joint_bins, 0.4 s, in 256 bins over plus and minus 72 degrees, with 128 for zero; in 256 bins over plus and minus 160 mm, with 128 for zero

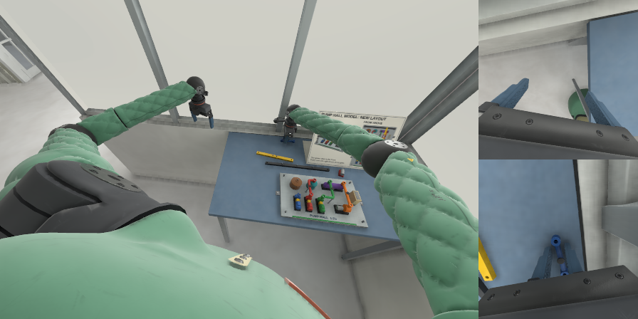R joints 73 -2 -99 46 83 -72 -63, 926 161 16, 0 0 -100, 91 40 0, 25. L joints 19 68 -21 105 70 -94 22, 658 589 169, 0 0 -100, 0 -100 0, 110. Torso joints 800. Base. Camera 131 47 752, 54 31 -78, 50 -86 0

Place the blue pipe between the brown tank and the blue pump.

128 127 128 127 128 128 127 1 128 128 128 128 128 128 128 255 128 128 128 128
